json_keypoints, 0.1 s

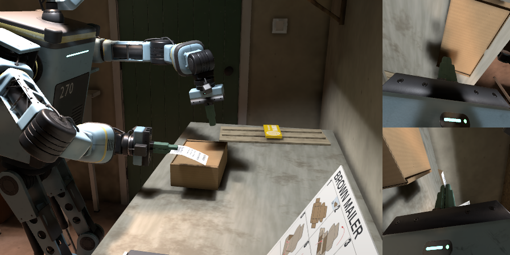R 487 -164 145, 99 8 -7, 7 1 100, 0. L 587 13 183, 19 2 -98, -98 2 -19, 0. Base. Camera 712 -1236 556, -15 94 -30, 99 16 0
{"right": {"points": [368.0, -173.9, 153.3, 486.6, -164.4, 134.7, 488.1, -164.3, 154.6]}, "left": {"points": [563.5, 10.2, 301.2, 576.8, 13.1, 181.5, 596.4, 12.6, 185.4]}, "base": [0.0, 0.0, 0.000]}

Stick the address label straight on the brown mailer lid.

{"right": {"points": [370.8, -124.2, 153.2, 489.3, -114.3, 134.5, 490.8, -114.1, 154.7]}, "left": {"points": [563.7, 10.3, 302.0, 576.8, 13.3, 182.3, 596.8, 12.8, 186.2]}, "base": [0.0, 0.2, 0.000]}
